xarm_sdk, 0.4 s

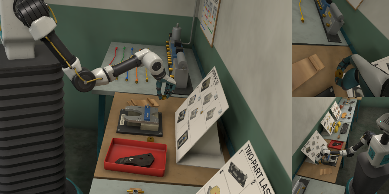R 585 -266 85, 1 0 -100, 96 26 1, 21, tips 15 29 124, 24 65 125, 7 66 125, -10 41 57, -21 40 52. Base. Camera -197 -1526 764, 43 80 -42, 89 -44 9
arm.set_servo_cartesian([585.4, -265.6, 84.5, 179.6, 0.4, 105.2])
arm.set_gripper_position(188)
arm.move_thumb(15.2, 29.3, 124.1)
arm.move_index(23.9, 65.0, 125.2)
arm.move_middle(6.6, 66.3, 125.0)
arm.move_ring(-9.6, 41.1, 57.0)
arm.move_little(-21.4, 40.2, 52.0)
base.move(0.0, 0.0, 0.0)

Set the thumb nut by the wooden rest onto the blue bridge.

arm.set_servo_cartesian([545.6, -284.4, 111.1, 180.0, 0.0, 135.6])
arm.set_gripper_position(60)
arm.move_thumb(17.2, 45.3, 119.1)
arm.move_index(22.6, 57.2, 123.4)
arm.move_middle(6.3, 58.2, 122.2)
arm.move_ring(-10.4, 42.8, 55.7)
arm.move_little(-21.4, 41.2, 51.0)
